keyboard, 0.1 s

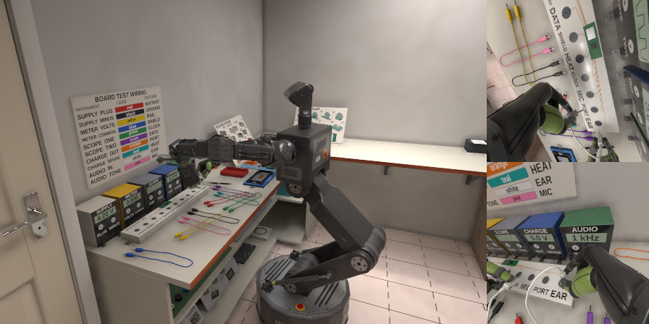R -240 586 1486, -31 68 -66, -89 4 46, 1, tips 15 34 124, 16 56 126, 6 44 64, -10 43 56, -22 42 52. L -249 562 1359, 21 61 76, -15 -75 64, 2, tips 16 -35 124, 16 -57 125, 7 -45 64, -10 -43 57, -22 -42 52. Base. Camera 665, -1 32 95, 100 2 0

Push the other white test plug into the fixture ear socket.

R> a1 f2 s2 x1 L> x2
